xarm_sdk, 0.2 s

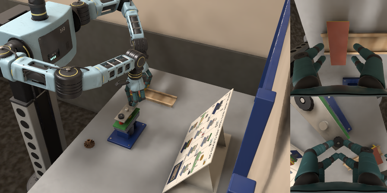R 458 58 157, -1 0 -100, -80 60 1, 20, tips 18 -18 130, 19 18 131, -19 5 127, -19 -6 127. L 365 298 73, 0 -1 -100, 100 -2 0, 70, tips 19 43 131, 19 -43 131, -19 -43 131, -19 43 131. Base. Camera 937 -879 1035, -32 71 -63, 90 43 1
right.set_servo_cartesian([458.2, 58.5, 156.9, 179.6, 0.0, -126.6])
right.set_gripper_position(151)
right.move_thumb(18.4, -18.3, 130.0)
right.move_index(18.6, 17.8, 130.7)
right.move_middle(-18.6, 4.8, 127.1)
right.move_ring(-18.6, -5.8, 127.2)
left.set_servo_cartesian([365.1, 297.6, 73.2, 179.7, 0.3, 88.9])
left.set_gripper_position(532)
left.move_thumb(18.6, 43.1, 131.4)
left.move_index(18.6, -43.1, 131.2)
left.move_middle(-18.6, -42.9, 130.9)
left.move_ring(-18.6, 43.0, 130.7)
base.move(0.0, 0.0, 0.0)

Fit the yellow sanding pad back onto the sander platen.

right.set_servo_cartesian([461.5, 56.0, 157.3, 179.6, -0.1, -138.1])
right.set_gripper_position(38)
right.move_thumb(18.8, -1.4, 123.1)
right.move_index(18.6, -10.2, 117.7)
right.move_middle(-18.6, -11.0, 118.3)
right.move_ring(-18.6, 10.0, 118.4)
left.set_gripper_position(536)
left.move_index(18.6, -43.4, 131.1)
left.move_middle(-18.6, -43.5, 130.8)
left.move_ring(-18.6, 43.9, 130.6)
base.move(0.2, 0.0, 0.0)
